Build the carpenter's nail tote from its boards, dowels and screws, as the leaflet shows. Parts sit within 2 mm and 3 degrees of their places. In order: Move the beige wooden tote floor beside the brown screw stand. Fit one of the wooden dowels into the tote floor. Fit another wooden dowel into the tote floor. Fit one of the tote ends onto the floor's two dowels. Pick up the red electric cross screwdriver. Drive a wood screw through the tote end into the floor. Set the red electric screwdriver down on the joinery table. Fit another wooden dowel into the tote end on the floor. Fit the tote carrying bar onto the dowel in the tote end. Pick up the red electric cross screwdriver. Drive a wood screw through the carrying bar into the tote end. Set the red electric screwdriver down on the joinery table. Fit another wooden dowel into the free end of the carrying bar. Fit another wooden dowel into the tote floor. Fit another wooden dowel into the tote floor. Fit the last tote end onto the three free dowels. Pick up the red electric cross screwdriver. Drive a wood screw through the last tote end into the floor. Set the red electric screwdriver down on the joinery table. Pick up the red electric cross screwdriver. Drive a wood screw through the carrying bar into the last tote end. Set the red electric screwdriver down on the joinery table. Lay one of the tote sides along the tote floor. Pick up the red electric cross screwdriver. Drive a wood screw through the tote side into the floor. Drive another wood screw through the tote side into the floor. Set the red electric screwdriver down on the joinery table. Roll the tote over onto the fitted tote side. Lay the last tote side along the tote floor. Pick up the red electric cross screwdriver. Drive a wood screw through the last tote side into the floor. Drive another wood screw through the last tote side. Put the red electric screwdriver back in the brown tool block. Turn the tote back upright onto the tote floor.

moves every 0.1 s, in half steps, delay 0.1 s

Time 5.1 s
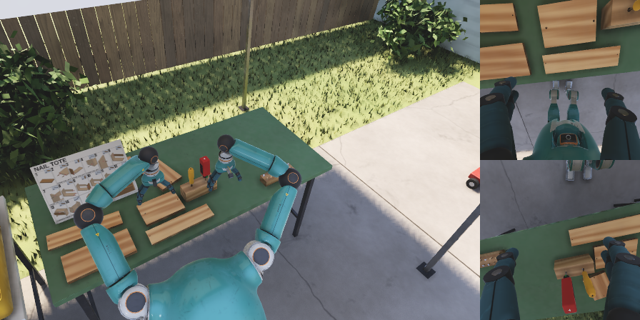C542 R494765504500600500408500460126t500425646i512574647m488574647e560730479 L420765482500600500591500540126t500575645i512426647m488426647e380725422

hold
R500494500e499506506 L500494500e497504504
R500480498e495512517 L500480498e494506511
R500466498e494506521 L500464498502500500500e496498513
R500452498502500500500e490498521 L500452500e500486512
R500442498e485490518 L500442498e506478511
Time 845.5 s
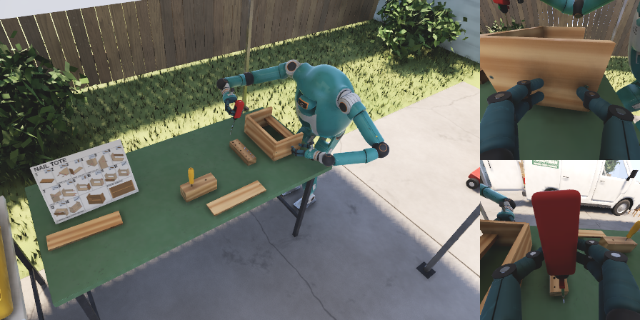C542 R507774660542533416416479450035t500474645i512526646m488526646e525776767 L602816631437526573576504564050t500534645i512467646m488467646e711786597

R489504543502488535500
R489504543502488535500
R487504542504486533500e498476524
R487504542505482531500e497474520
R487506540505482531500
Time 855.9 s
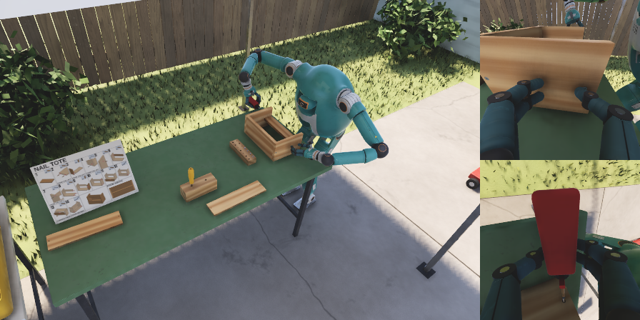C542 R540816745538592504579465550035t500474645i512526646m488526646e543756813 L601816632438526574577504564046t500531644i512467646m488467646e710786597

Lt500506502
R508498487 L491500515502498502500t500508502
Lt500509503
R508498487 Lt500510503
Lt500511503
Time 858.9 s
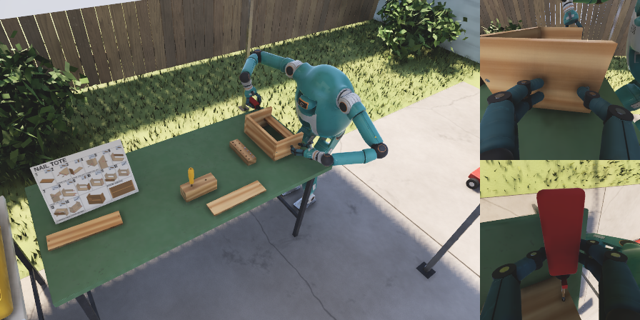C542 R541816744537593503580466550035t500476644i512528647m488528647e543756813 L601816632439526575578504563051t500535646i512467646m488467646e709787597

hold
Lt500501501
hold
hold
hold
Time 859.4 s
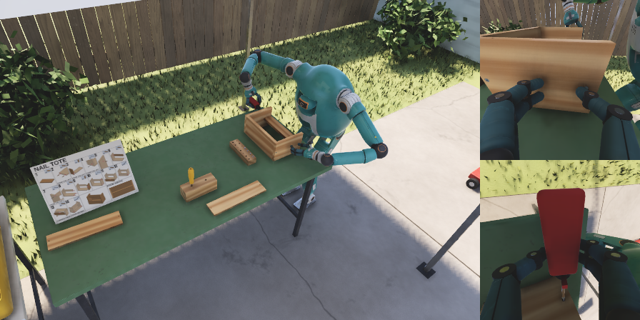C542 R541816744537593503580466550035t500476644i512528647m488528647e543756813 L601816632438526575578504563049t500533646i512467646m488467646e709787597

Lt500503501
Lt500504501
hold
hold
R508498489 L494500511t500505501
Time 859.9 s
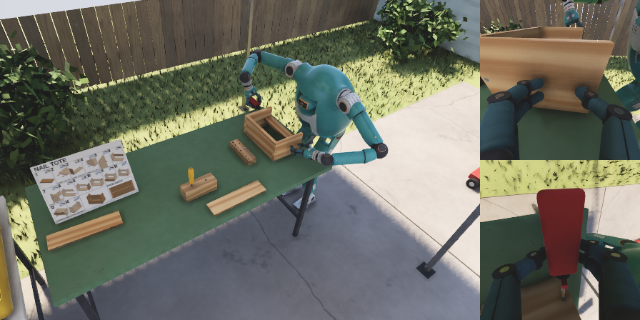C542 R541816744537593503580466550035t500476644i512528647m488528647e543756813 L601816632438526574578504563048t500532645i512467646m488467646e709787597

L494500513
R508498487497500495500 L493500515t500506501
R509496485 Lt500507502
L491500517
R511498484497498495500
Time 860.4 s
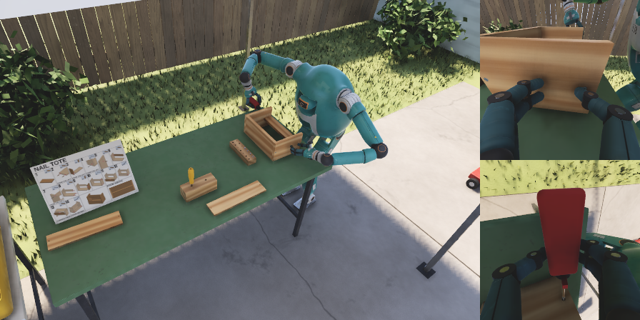C542 R541816743538593503579466550035t500476643i512528647m488528647e542757812 L600816632438526574578504563047t500531644i512467646m488467646e709787597

Lt500509503
R511498484
Lt500510503
Rt500537480i500465485 Lt500511503
R513498486
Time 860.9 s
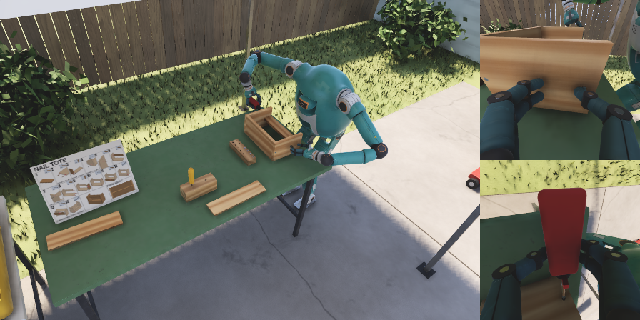C542 R541816743538593503579466551035t500477643i512529647m488529647e542758812 L600816632439526575578504563046t500531645i512467646m488467646e709787597

R513498484 Lt500512503
Lt500512503
Lt500513503
R513498484
L492500521
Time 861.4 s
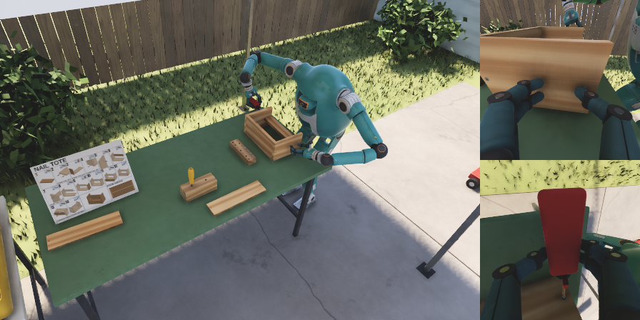C542 R541816742538593503579466551035t500477643i512528647m488529648e542758812 L600816632439526575578504563047t500532645i512467646m488467646e709787597

Lt500513502
hold
hold
hold
hold
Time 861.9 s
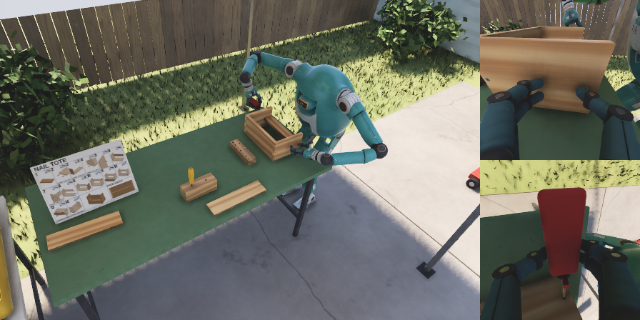C542 R541816742537593503579466552035t500477643i512528647m488529648e542758812 L600816632439526575578504563049t500534645i512467646m488467646e709787597

hold
hold
hold
Lt500510502
Lt500509502
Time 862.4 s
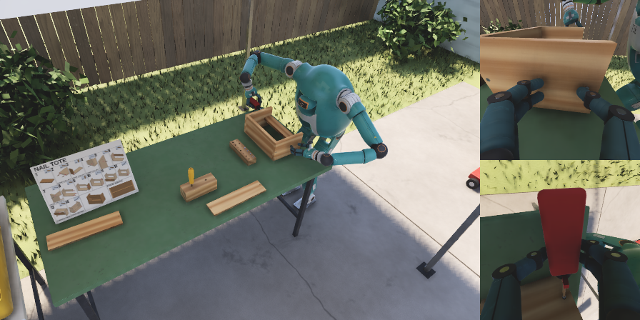C542 R541816742537593503579466552035t500477643i512528647m488529648e542758812 L600816632439526575578504562050t500535645i512467646m488467646e709787597

hold
Lt500508502
hold
Lt500507502
hold
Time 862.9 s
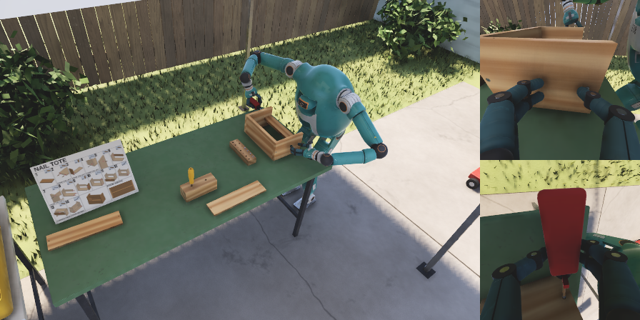C542 R542816742538593503579466552035t500477643i512528647m488529648e542758812 L600816632439526575578504562051t500535645i512467646m488467646e709787597

Lt500506502
hold
hold
Lt500505502
hold
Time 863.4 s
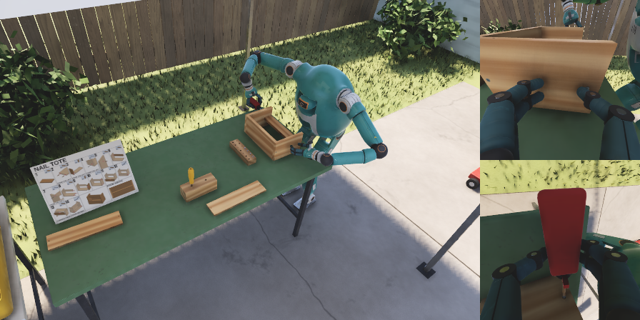C542 R542816742537593503579466552035t500477643i512529647m488529648e542758812 L600816632439526575578504562051t500535645i512467646m488467646e709787597

hold
Lt500504502
hold
hold
R511498486 L491500517
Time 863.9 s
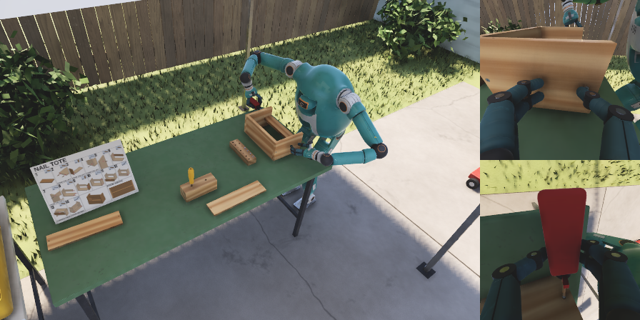C542 R542816742537593503579466552035t500477643i512529647m488529648e542758812 L601816632439526575578504562050t500534645i512467646m488467646e709787597

R513498486499504496500 L489500518
R515496484
R515496484497504495500 L488500520
R515498482 L488500522
R517498483
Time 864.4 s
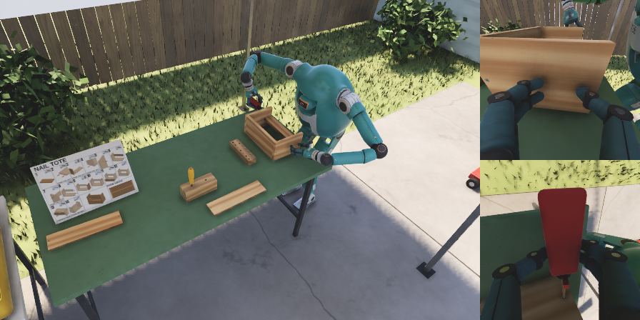C542 R542816742537593503580467551035t500477643i512529647m488529648e542757812 L600816632439526575578504562049t500533645i512467646m488467646e709787596

R515498482497502493500 Lt500505503
Lt500506503
R513498482 L486500524t500507503
hold
Lt500509503
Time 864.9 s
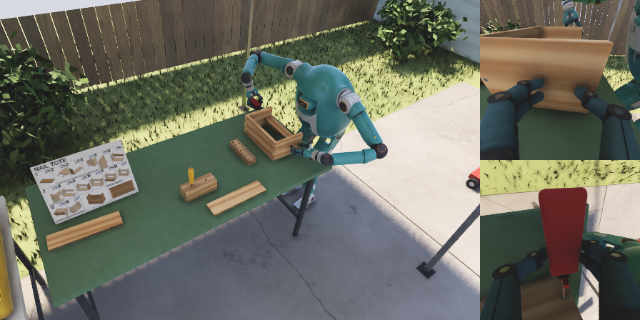C542 R543816742537593502580467550035t500477643i512529647m488529648e542758812 L600816632439526575579504562047t500531645i512467646m488467646e709787596

hold
Lt500510503
R515498482
hold
Lt500511502
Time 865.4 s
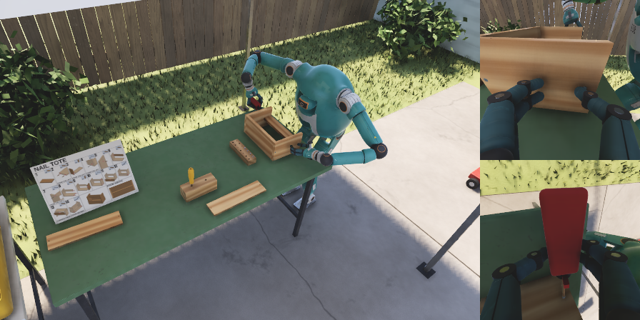C542 R543816742537593502580467550035t500477643i512529648m488529648e542758812 L600816632439526575579504562047t500531645i512467646m488467646e709787596

hold
hold
Lt500511503
R513496482
Lt500511503
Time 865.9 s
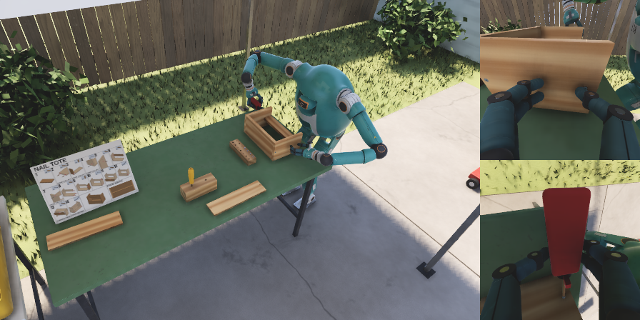C542 R543816741536593502580468550035t500478642i512530648m488530648e542758812 L600816632439526575578504562048t500532645i512467646m488467646e709787596

R515498482
Lt500512503
R515498482
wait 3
R516498480
Lt500513503
hold
hold
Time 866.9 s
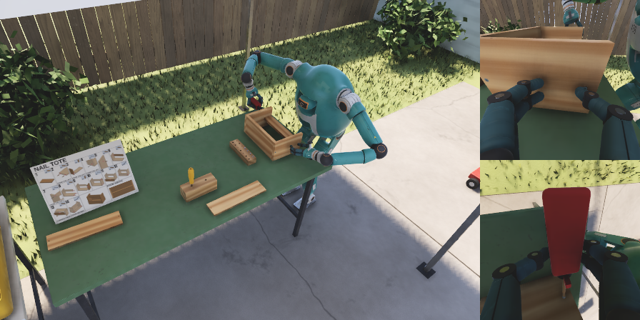C542 R543816741536593502580467550035t500479642i512530648m488530648e542758812 L600816632439526575579505562048t500532645i512467646m488467646e709787596

hold
hold
R516498480
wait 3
R518496481
Lt500514503
R518498481495504491500
hold
R518498479
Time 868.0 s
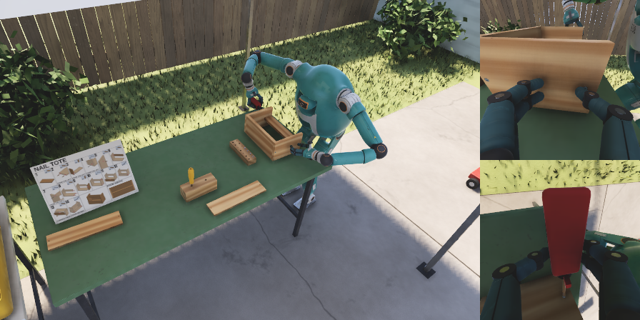C542 R543816741537593502580467550035t500479642i512530648m488530648e542758812 L600816632439526575579505562048t500532645i512467646m488467646e709787596

R518496479 L487500528
hold
hold
R518498479
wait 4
R515496482497502493500 L492500523
R512496488 L495500517
R510496491499502496500 L498500514
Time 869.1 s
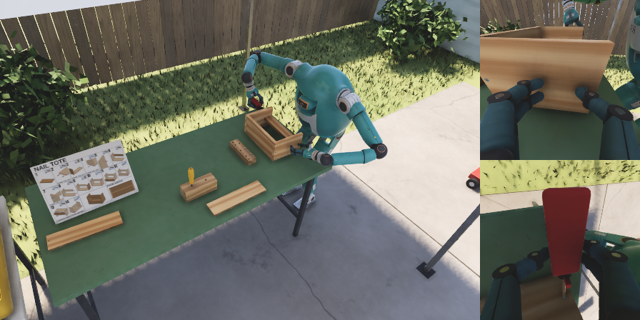C542 R544816741537593501580468550035t500479642i512530648m488530648e543757813 L600816632439526575579504562048t500533645i512467646m488467646e709787596

R507496495500502498500 L501500508
R504496499 L504500503
R501496504500502498500 L504500499
R496498511502500498500 L504502499t500503499
R489498518 Lt500496498
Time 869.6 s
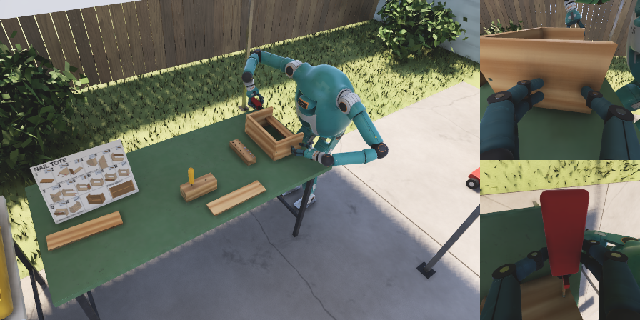C542 R544815742536593501581468550035t500478643i512529648m488529648e543755814 L601816631438525574577504563060t500544648i512467646m488467646e710787597

R486498522 L500500500t500493498
R486498522 Lt500493499
R492498513 Lt500494499
hold
hold
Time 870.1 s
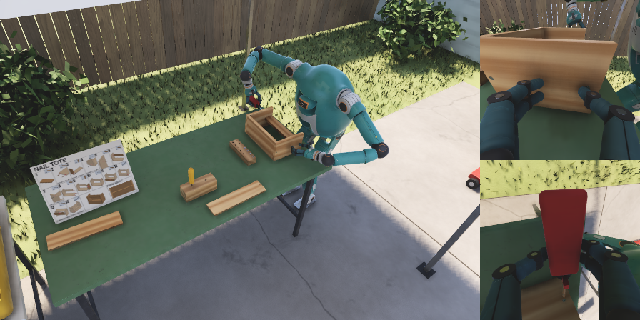C542 R541815747537593502580467550035t500477643i512529648m488529648e545752815 L601816631437525574577504564051t500536646i512467646m488467646e711787598

Lt500499500
R500494502
R495480507
R488466512500502500500e507456505 Le502500500
R468460507500510502500
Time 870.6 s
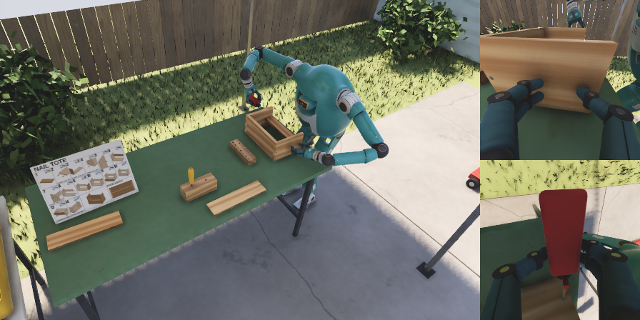C542 R540812748537593502581467549035t500477643i512529648m488529648e546747816 L601816631437525574577504564050t500534645i512467646m488467646e711787598

R448462497502520502500
R430472484501528504500
R422482472501532506500
R418486468503536507500
R419488466503536507500
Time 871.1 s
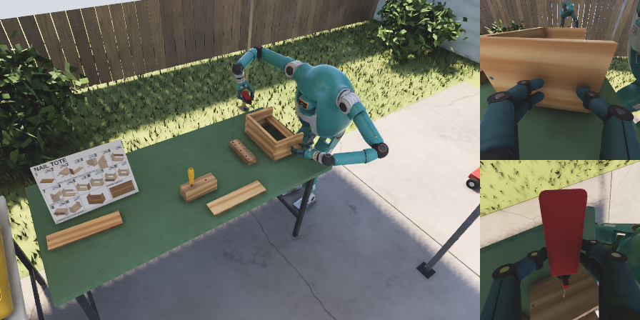C542 R521805743532594493592471526035t500477643i512529648m488529648e541751811 L601816631437525574577504564050t500534645i512467646m488467646e711787598

R424490461501536506500
R426492457501536506500
R430496449503536509500
R432500444503536509500
R437504439501536506500
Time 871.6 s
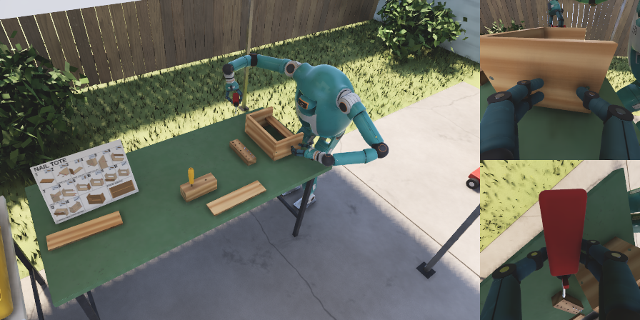C542 R501804730523596485597476494035t500477643i512529648m488529648e532760798 L601816631437525574577504564050t500534645i512467646m488467646e711787598

R440506435501536506500
R445508430501536508500
R450510426503536509500
R454514423503536509500
R457516420501534506500
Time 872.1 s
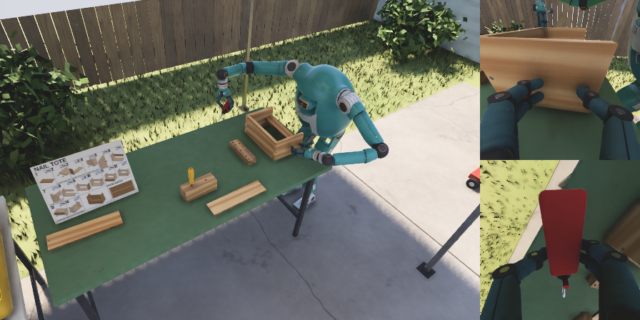C542 R487807710512597481590482461035t500477643i512529647m488529648e525766779 L601816631437525574577504564050t500534645i512467646m488467646e711787598

R460520414501532506500
R465524409501532506500
R469526406501532506500t500537479i500465486m500464485
R474528404501530508500
R476528403501530508500
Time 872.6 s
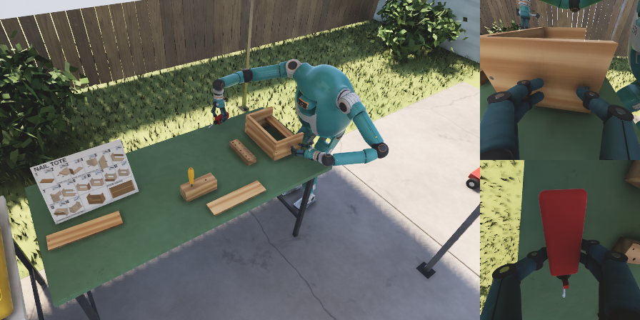C542 R477814685501598480576486436035t500477643i512529648m488529648e522769756 L601816631437525574577504564050t500534645i512467646m488467646e711787598

R478530403501530506500
R478528405501530506500
R480528413501528506500
R484528436499520504500
R490532462500512502500
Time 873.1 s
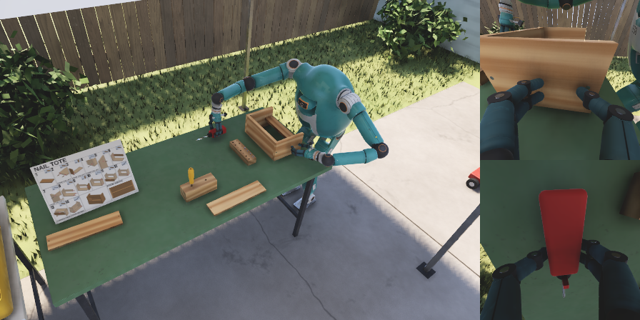C542 R472822662492598482557490419035t500477643i512529648m488529648e526768729 L601816631437525574577504564050t500534645i512467646m488467646e711787598

R494532485
R499530496
R500524500
R502516500
R502514502
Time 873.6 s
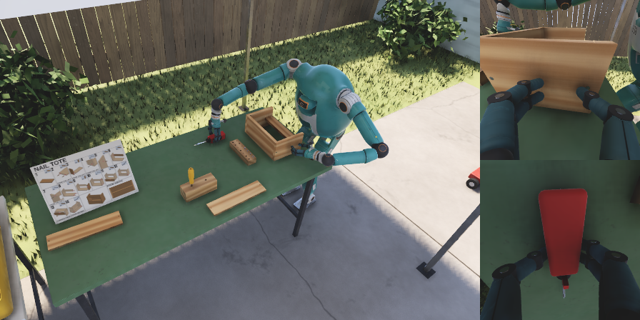C542 R471827660490598481556490418035t500477643i512529647m488529648e528769725 L602816631437525574577504564050t500534645i512467646m488467646e711787598

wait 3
R502516502t500521492i500481495m500481495
Rt500500501i500499500m500499500
Rt500498500i500501500m500501500
Rt500497500i500502500m500502500
Rt500497500i500503500m500503500
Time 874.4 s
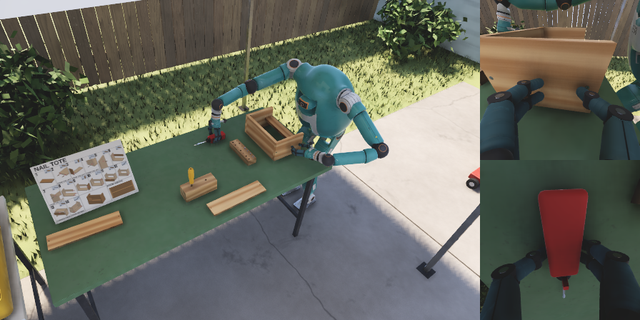C542 R471828660491598482556490418040t500475643i512531648m488532648e528769725 L601816631437525574577504564050t500534645i512467646m488467646e711787598

R502508500500500500500t500491501i500507499m500507499
Rt500482502i500512499m500510499
Rt500479502i500509499m500508499
Rt500479502i500504499
Rt500482502m500501500
